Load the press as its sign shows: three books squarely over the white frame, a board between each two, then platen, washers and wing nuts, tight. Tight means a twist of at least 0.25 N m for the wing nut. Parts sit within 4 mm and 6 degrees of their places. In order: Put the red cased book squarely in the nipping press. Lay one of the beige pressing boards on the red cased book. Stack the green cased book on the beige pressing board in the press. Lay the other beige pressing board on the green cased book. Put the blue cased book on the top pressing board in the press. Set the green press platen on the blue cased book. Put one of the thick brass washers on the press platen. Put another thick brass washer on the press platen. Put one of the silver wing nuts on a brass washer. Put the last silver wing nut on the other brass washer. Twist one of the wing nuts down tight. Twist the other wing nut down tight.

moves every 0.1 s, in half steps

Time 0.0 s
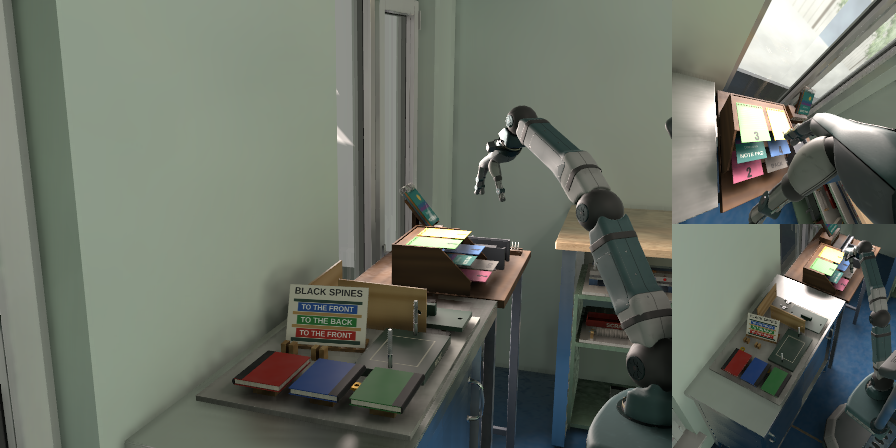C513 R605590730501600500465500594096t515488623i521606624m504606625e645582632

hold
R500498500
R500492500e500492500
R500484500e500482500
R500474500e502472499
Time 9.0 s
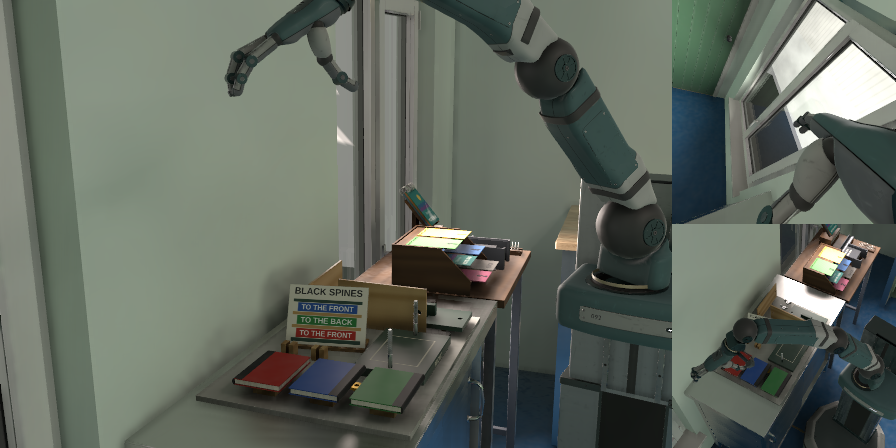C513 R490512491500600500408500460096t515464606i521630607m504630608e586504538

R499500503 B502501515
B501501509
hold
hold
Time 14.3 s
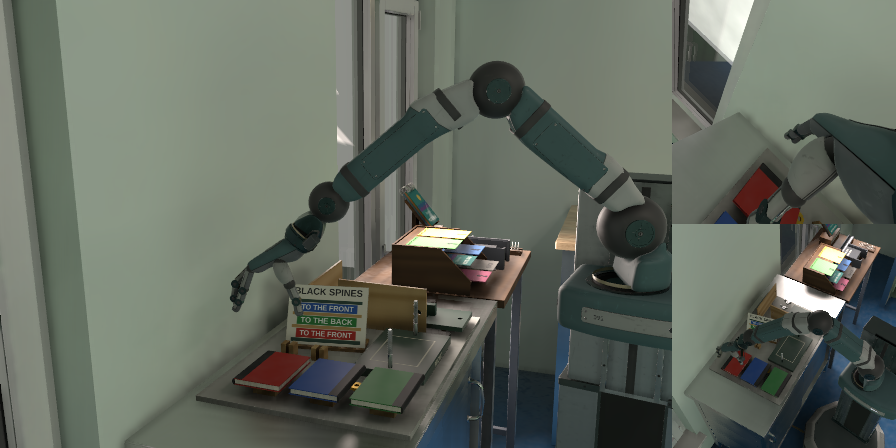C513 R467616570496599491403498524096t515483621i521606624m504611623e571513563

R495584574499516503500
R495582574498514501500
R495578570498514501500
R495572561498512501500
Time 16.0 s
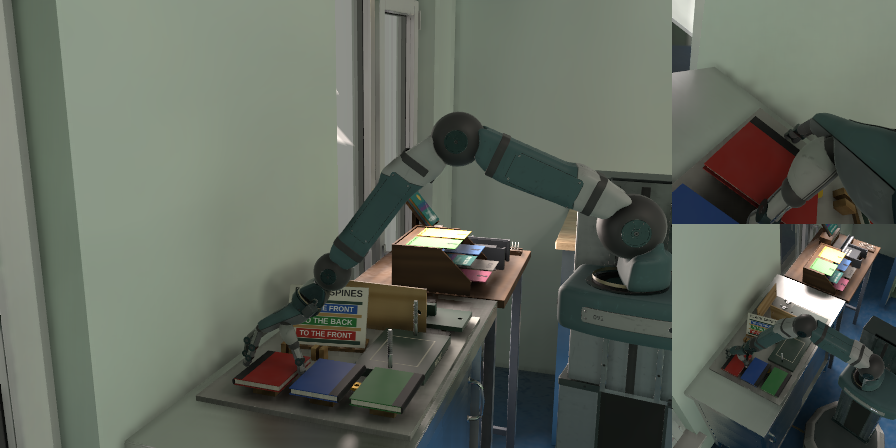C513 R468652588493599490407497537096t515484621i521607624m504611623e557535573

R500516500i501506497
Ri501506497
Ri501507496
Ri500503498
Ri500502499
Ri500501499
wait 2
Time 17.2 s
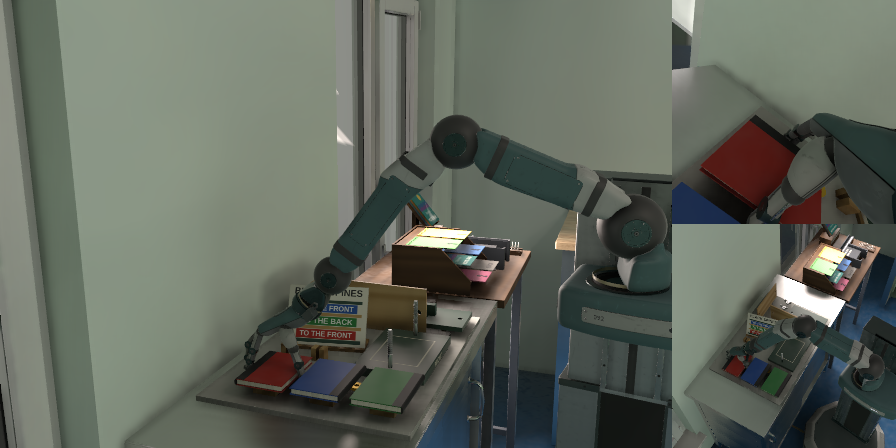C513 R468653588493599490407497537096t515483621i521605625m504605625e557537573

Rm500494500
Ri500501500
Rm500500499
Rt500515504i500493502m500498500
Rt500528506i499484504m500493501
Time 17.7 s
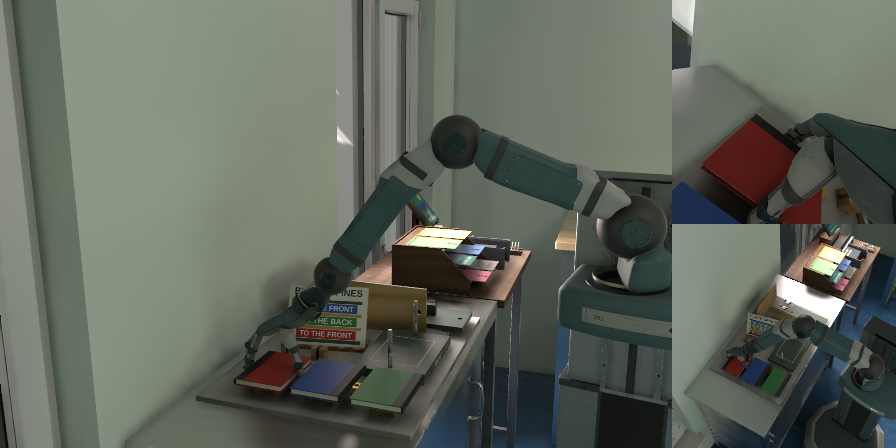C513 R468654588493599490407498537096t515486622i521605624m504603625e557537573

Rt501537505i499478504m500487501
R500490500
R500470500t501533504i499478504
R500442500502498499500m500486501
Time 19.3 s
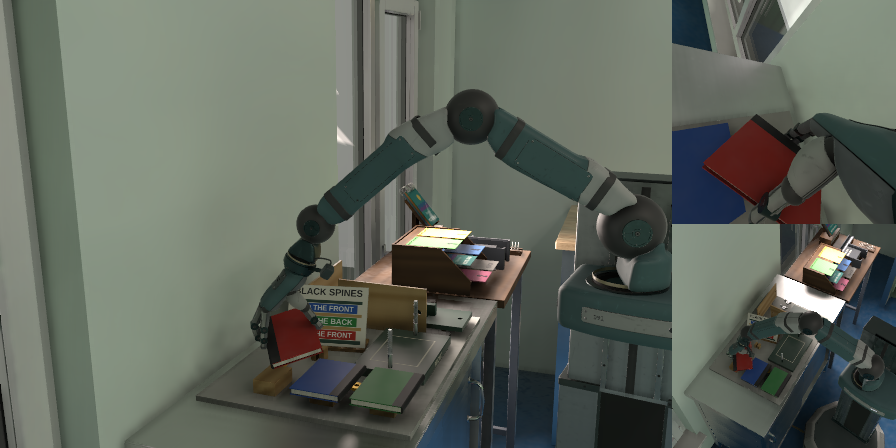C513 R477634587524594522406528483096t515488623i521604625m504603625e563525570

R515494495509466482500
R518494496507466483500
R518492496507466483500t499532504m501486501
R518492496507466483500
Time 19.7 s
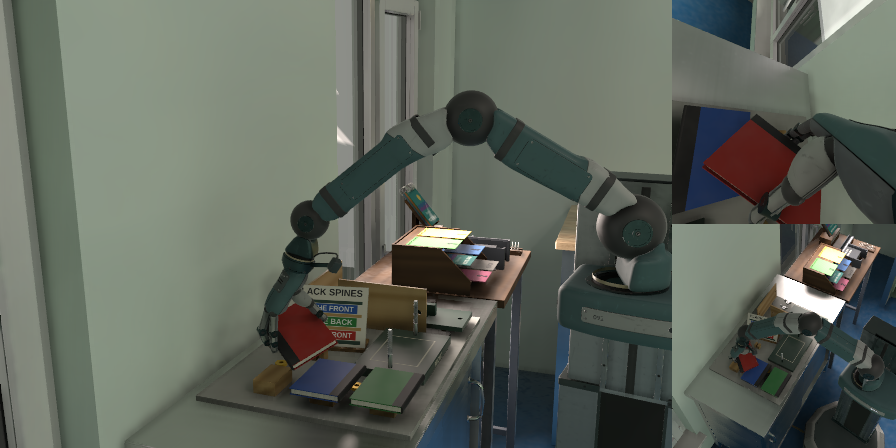C513 R481632586529590534417541463096t515488623i521604625m504603625e562526569

R517494494505466484500
R518494496505466484500
R518494496505466484500
R519492497504466485500
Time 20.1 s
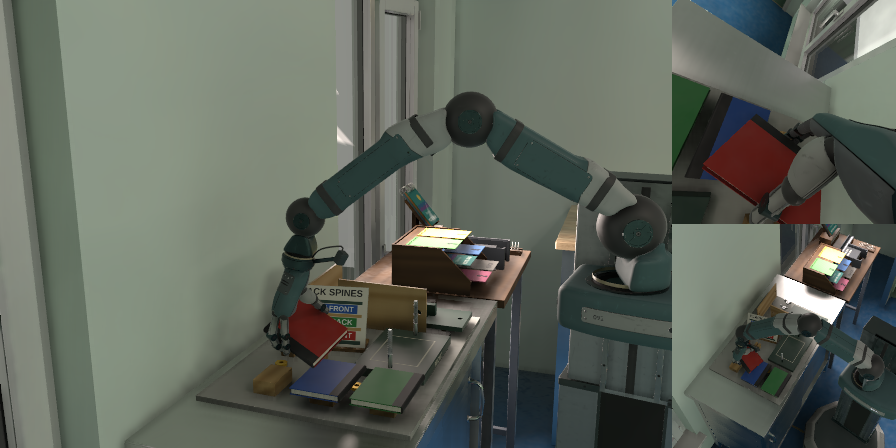C513 R485631586529585544433551446096t514488623i521604625m504603625e562526568

R518492496503464483500
R518492496503464483500
R520494495501464484500
R521494496499466485500
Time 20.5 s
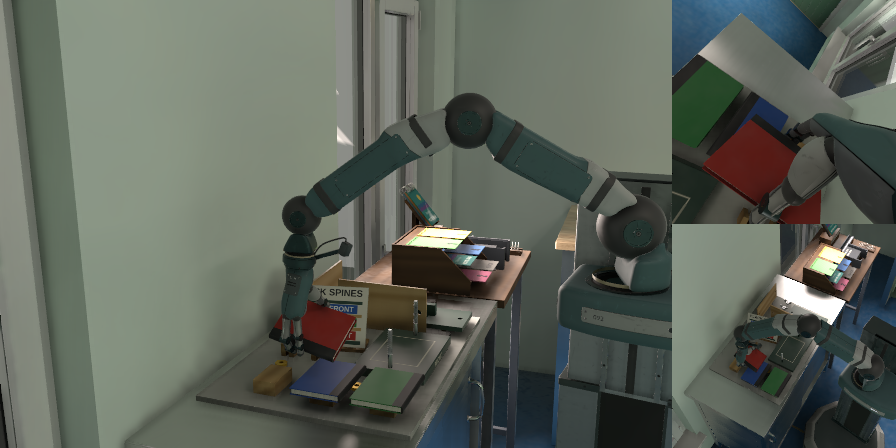C513 R488630585525581553455558432096t514488623i521604625m504603625e561527567

R519494497499466485500
R519494497499466485500t501531504m500486501
R519492497496464484500
R521492496496464484500
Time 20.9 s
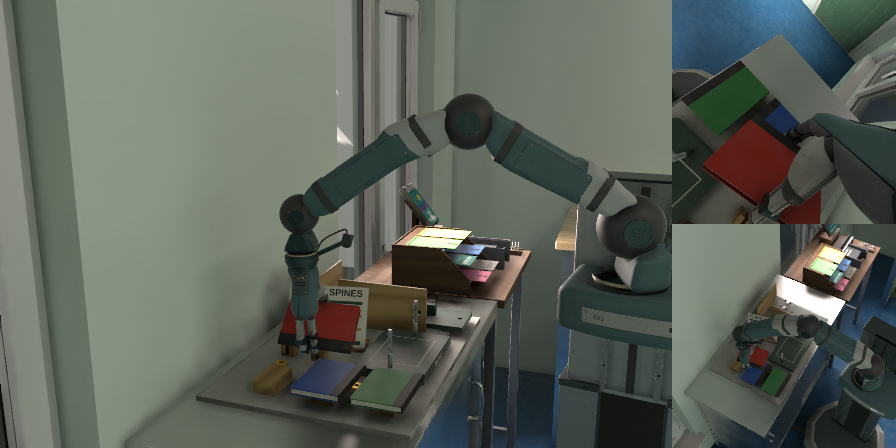C513 R492628585520579557481561423096t514488623i521604625m504603625e561527567

R521492496495464485500
R521494496495466485500
R520492499495466485500
R520492499493466486500
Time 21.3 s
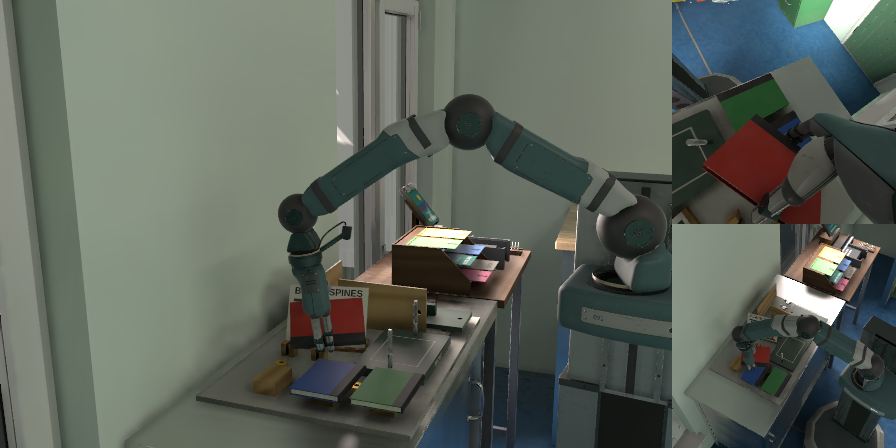C513 R496627585514580558507558419096t514488623i521604625m504603625e561527566

R521492498493466486500
R521492496490466485500
R521492496490466485500
R520492499488466486500
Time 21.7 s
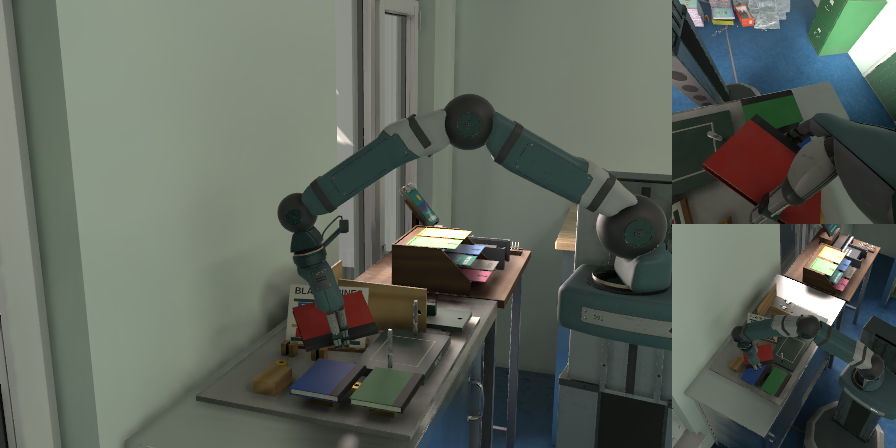C513 R500626584508583556533550420096t514488623i521604625m504603625e561527566

R520492499488466486500t502531504
R520490499487468484500
R520490499486468485500
R520492499484468486500
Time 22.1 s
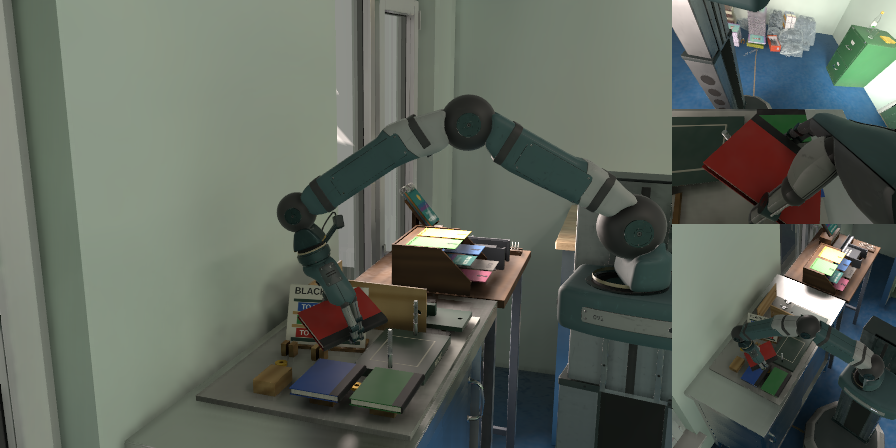C513 R504624584504587549556538427096t515488623i521604625m504603625e560527566

R520492499484468486500
R520492499482468487500
R520490499482470487500
R520490499482470487500
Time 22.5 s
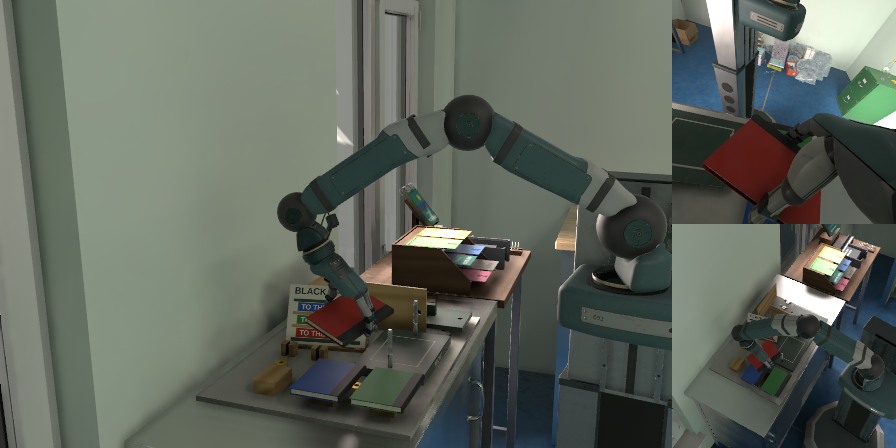C513 R508623583503592538575523438096t515488623i521604625m504603625e560527567

R520490499479470486500
R519492502478470487500
R519492502478472487500
R518494500479474488500
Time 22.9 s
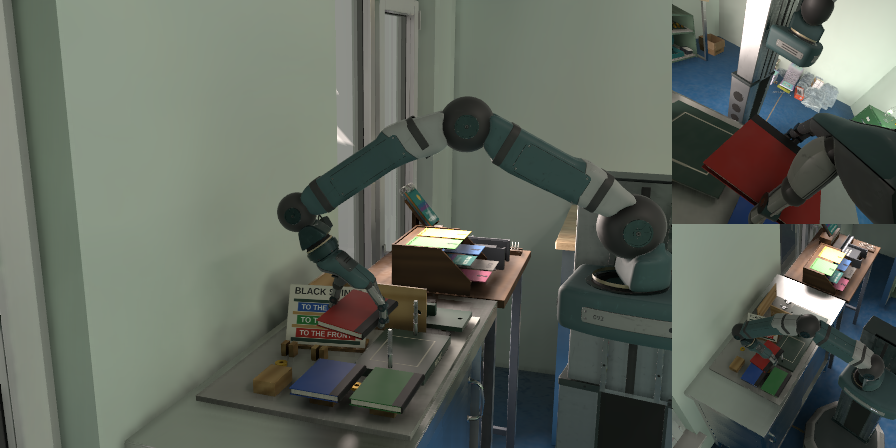C513 R512621583505597524588507453096t515487623i521604625m504603625e560528568

R518496500479476488500
R513506500482482491500
R507524501490490494500
R502528499496496497500
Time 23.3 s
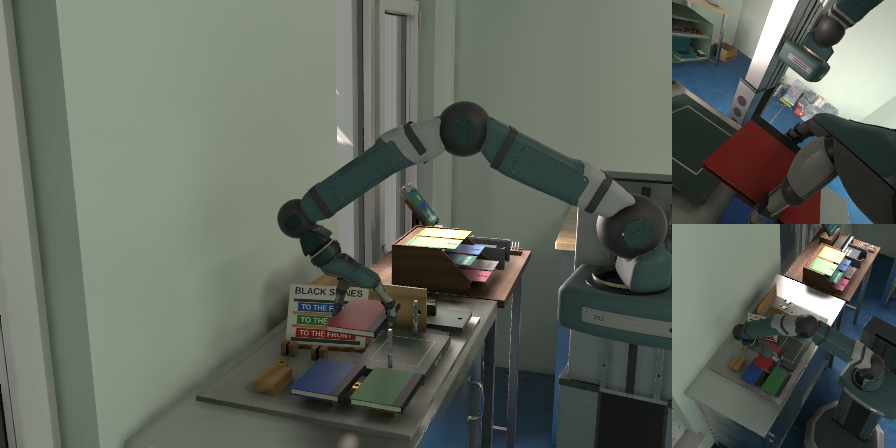C513 R514624583509599514593497463096t515487623i521604625m504603625e559530569

hold
R500502500
hold
hold
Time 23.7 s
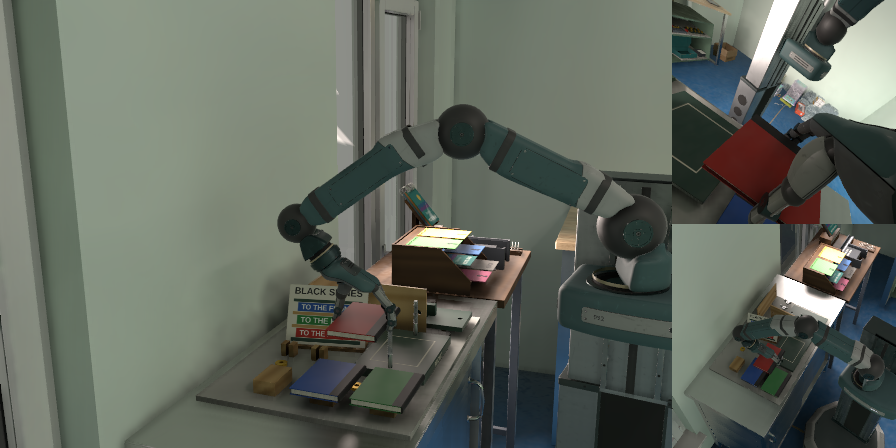C513 R514625583509599514593497463096t515487623i521604625m504603625e558532569

Rt500530504i500479504m500486501
hold
hold
B496500500
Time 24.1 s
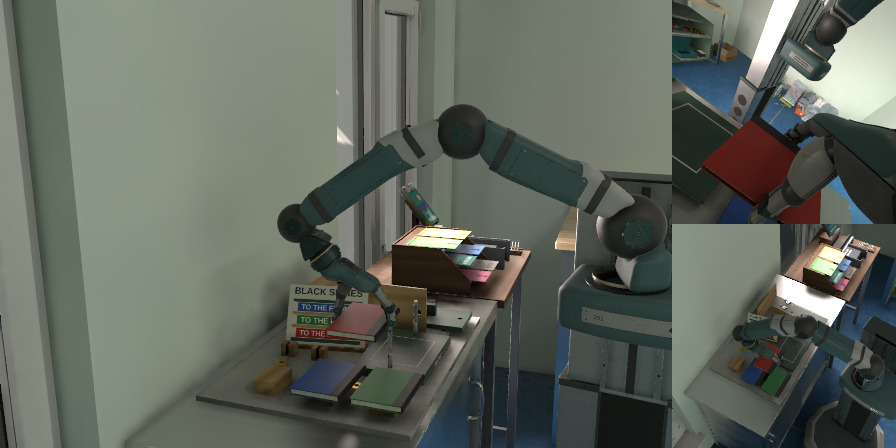C513 R514625583509599514593497463096t515487622i522603625m504602626e558532569

B485500500
B469500500
R504498504 B455500500
B445500500
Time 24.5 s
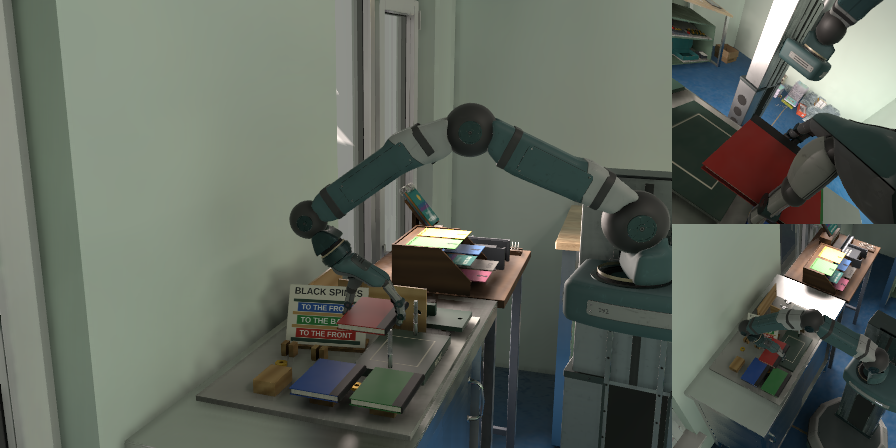C513 R521626595509599514593497463096t515487622i522603625m504602626e564532578

B441500500
B443500501
B450500501
B462500500
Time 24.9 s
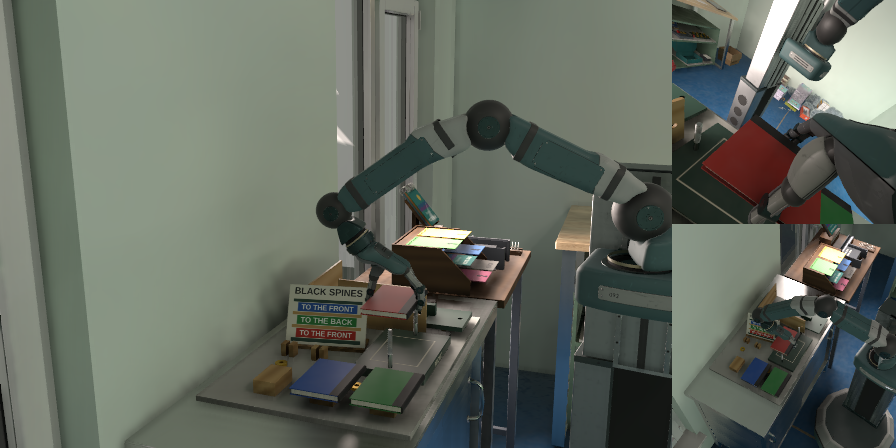C513 R533625614508599514593497463096t515487622i522603625m504602626e576532598

B479500500
hold
hold
hold
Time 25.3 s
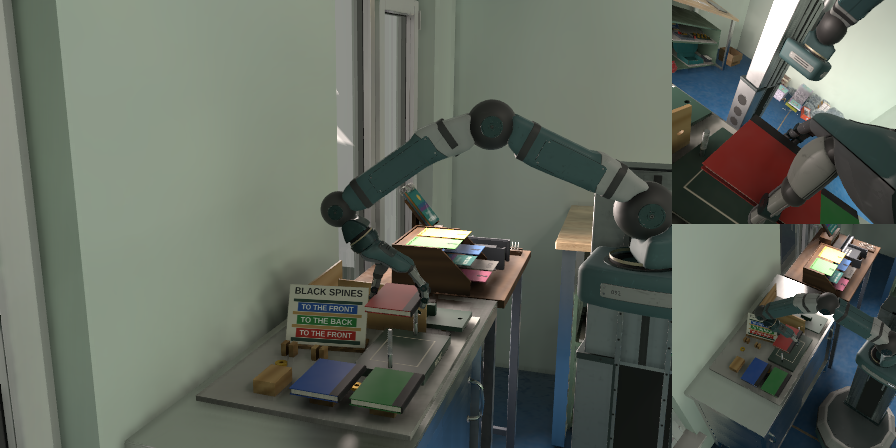C513 R534626616509599514593497463096t515487622i522603625m504602626e578532603

hold
hold
hold
hold
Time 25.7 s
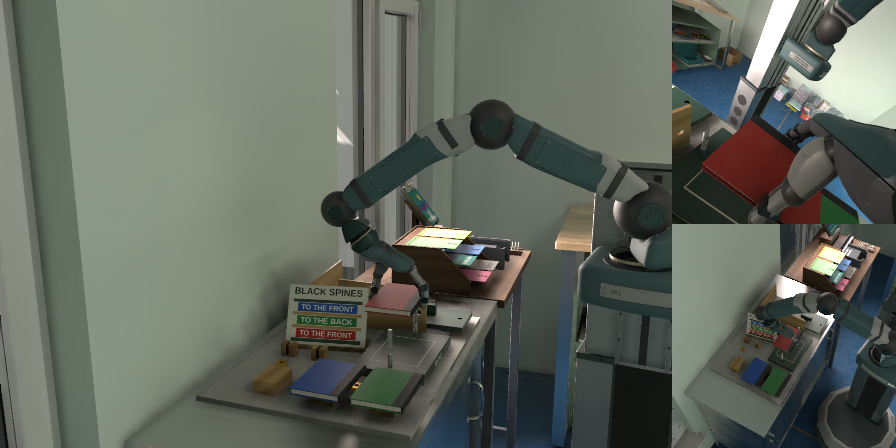C513 R534626616509599514593497463096t515487622i522603625m504602626e578532603

hold
hold
hold
hold
R506512508498500501500
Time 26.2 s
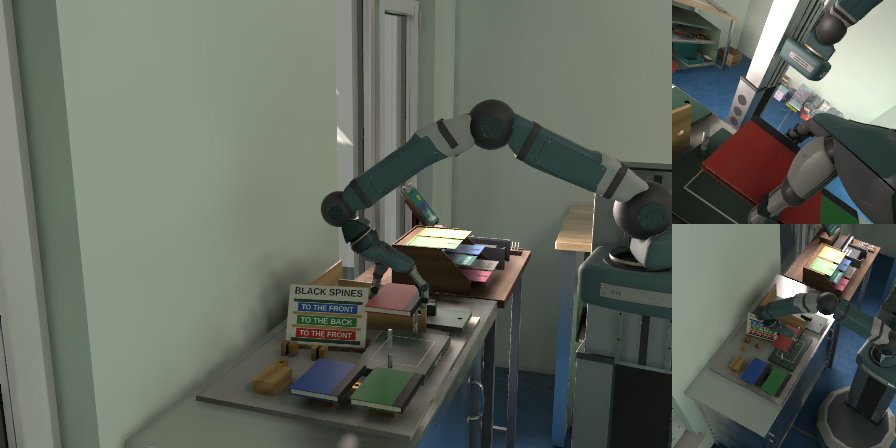C513 R534626616508599514593497463096t515487622i522603625m504602626e578532603

R513526518496500502500
R517548525495500503500
R514564524495500503500
R510572515
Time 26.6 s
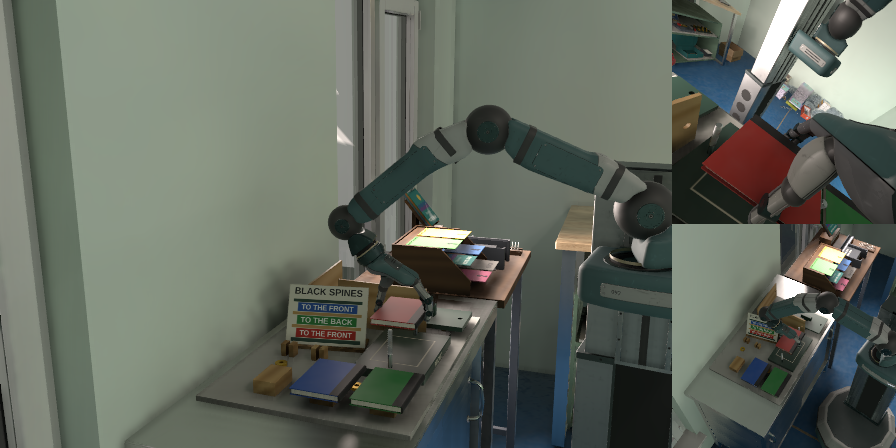C513 R537637621507599511593497463096t515487622i522603625m504602626e577534606

R505572506
R503568501
R500562500
R500548500
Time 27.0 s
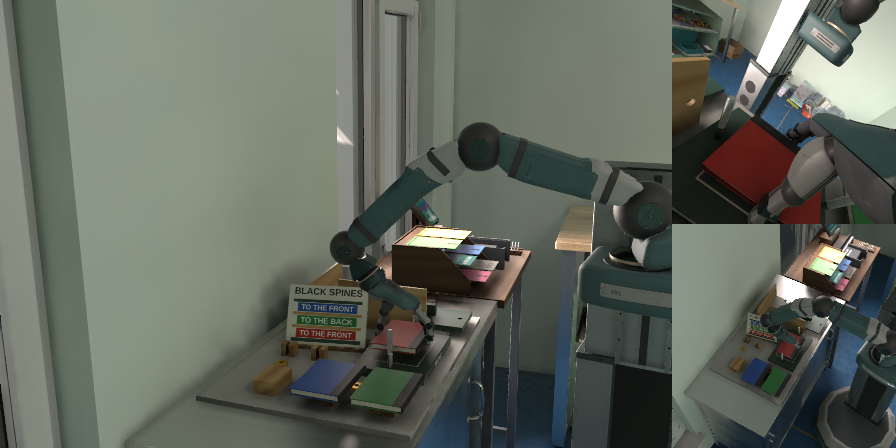C513 R538651622507599510593497463096t515487622i522603625m504602626e574543608

R500534500
R500524500
R500518500
hold
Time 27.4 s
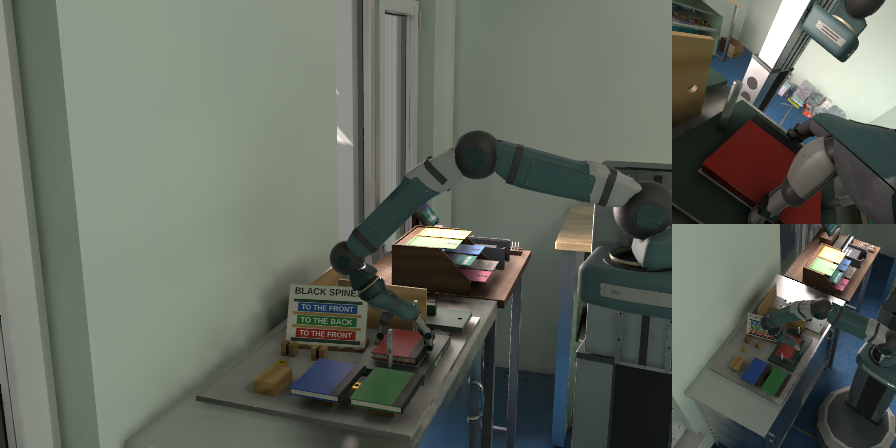C513 R537655622507599510593497463096t515487622i522603625m504602626e572547608

hold
hold
R498504496
hold
hold
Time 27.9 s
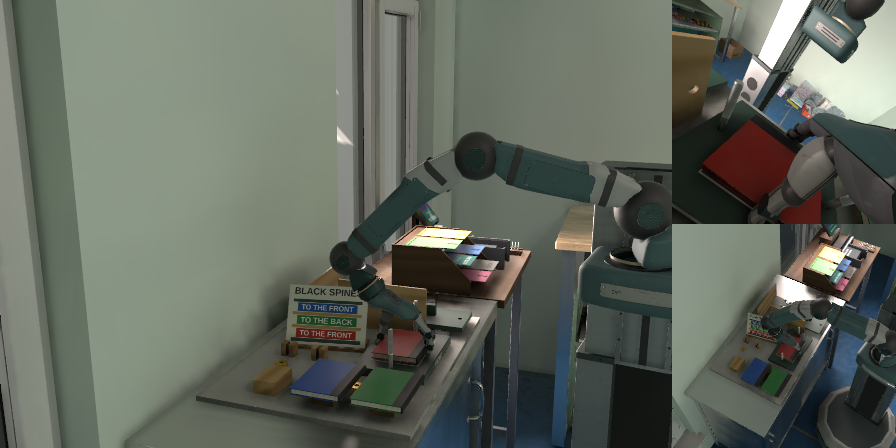C513 R538655622508599510593496463096t515487622i522603625m504602626e572548609

R500500500500500500500
hold
hold
hold
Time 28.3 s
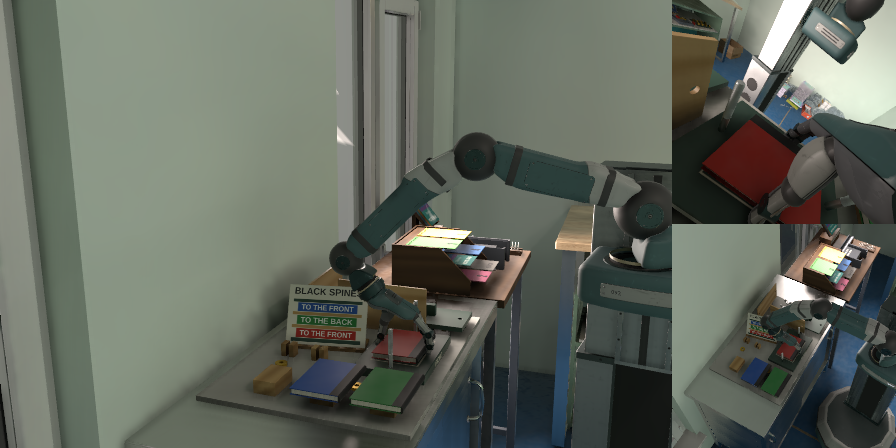C513 R538655622508599510593496463096t515487622i522603625m504602626e572548609

R500498500500500500500
Rt499530504i499480504m500486501
hold
hold
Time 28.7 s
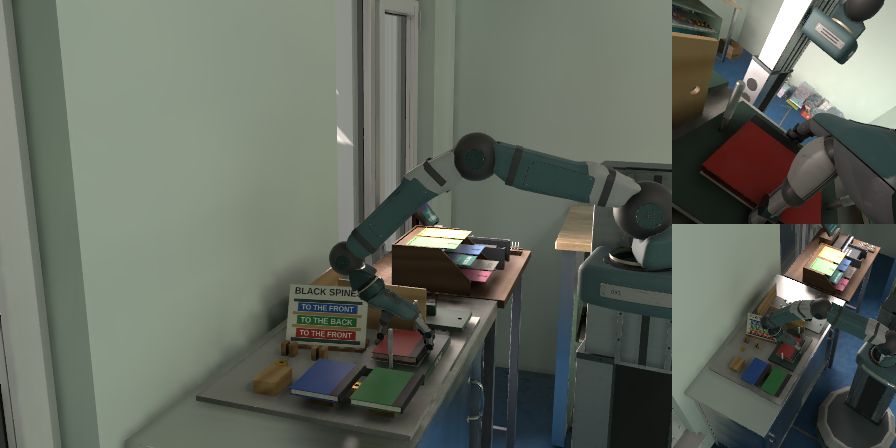C513 R538655623509599509593496463096t514487622i522603625m504602626e572548609

hold
R500500500t500515504i500490503m500493501
Rt501500500i500501500m500501500
Rt500498499i500502499m500502500
Rt501498499i500504498m500505499
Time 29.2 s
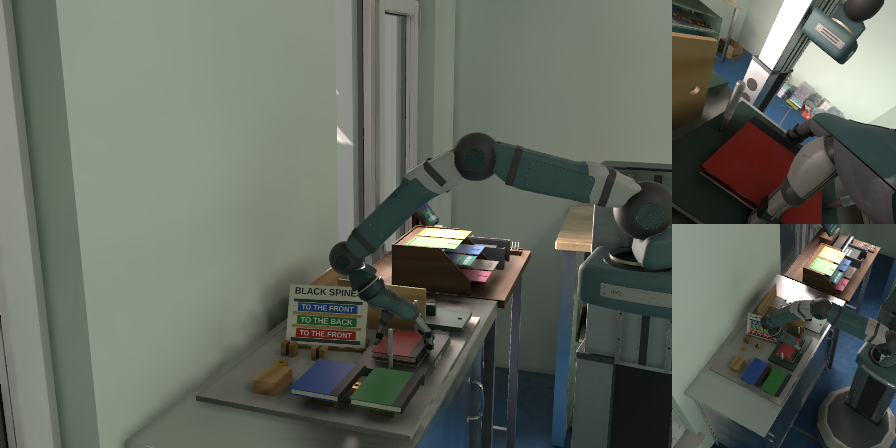C513 R538655623509599509593496463096t514485622i522604625m504603626e572548609

Rt500493497i500510494m500511495
Rt501494496i500508495
Rt501497498i500505497m500506497
Rt501501500
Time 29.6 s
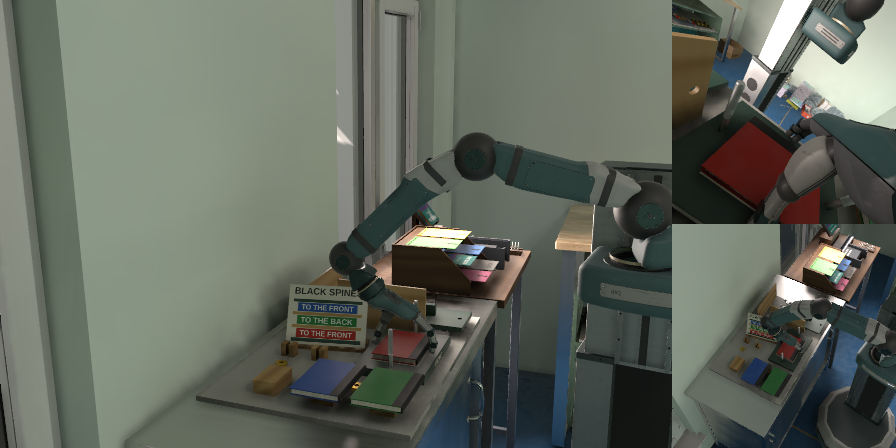C513 R538655623508599510593496463096t515478618i522612620m504613622e572548609

Rt500502501
Rt501501501
R500492496501500502500t499501500
R499476489503500505500t500501500
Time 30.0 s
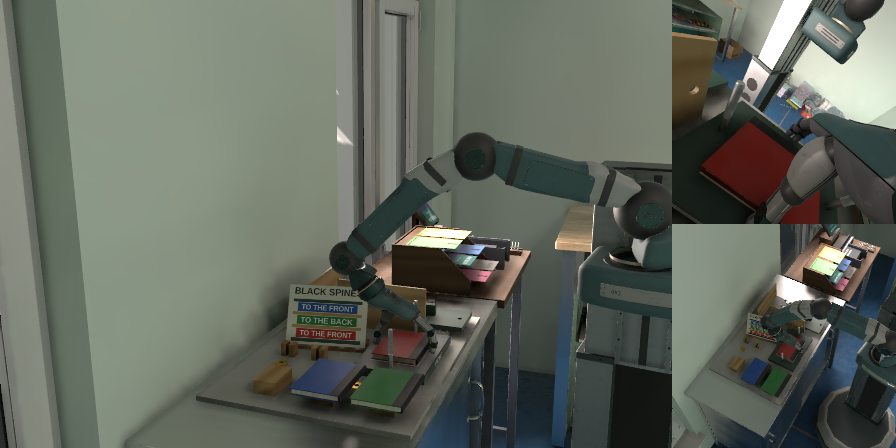C513 R538655622508599510593496463096t516480620i522612620m504613622e572548609

R496454488
R498436492
R501434497500500500500
R502446499
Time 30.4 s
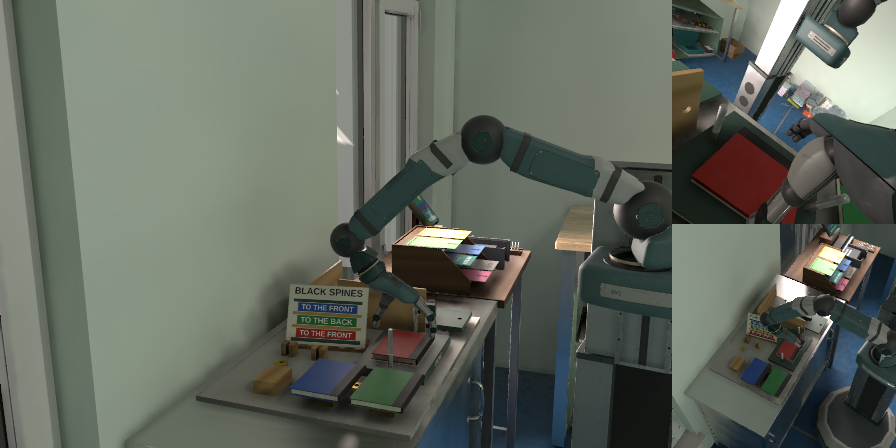C513 R537643621506599511593499463096t515482620i522612620m504613622e576538607

R502466499
R500484500
hold
hold
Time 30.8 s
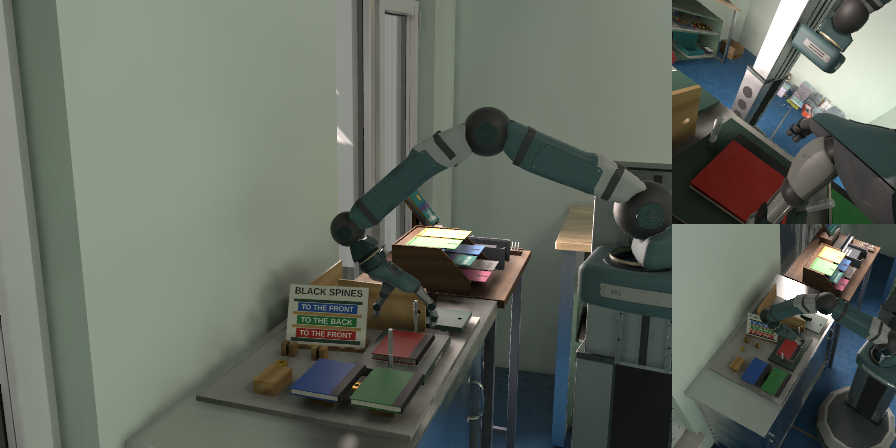C513 R537639621506599511593499463096t515482620i522612620m504613622e577535606

hold
hold
R500480500t500511504i499491505m500488503
R500456500t500511505
R498426501503502501500i500489505m500489503
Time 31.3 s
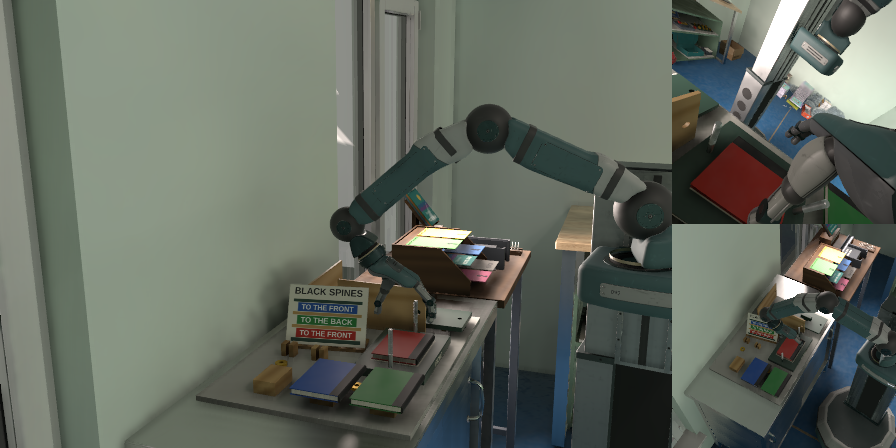C513 R537634621506599511593499463096t516488622i521607623m504605624e578533606

R497408504504504503500t500506502i500489502m500491501
R492408511509514504500t500508501i500490501m500487501
R487424520517522507500t500512500i500489500m500487500
R483454524521528510500t500511499i500490499m500488500
